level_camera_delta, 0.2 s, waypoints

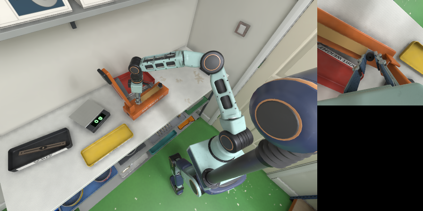R -85 764 568, -2 100 1, -1 1 -100, 29. Base. Camera 873, 5 82 57, 100 -6 0

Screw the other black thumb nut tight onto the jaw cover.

R501501499499554499496 B500500500
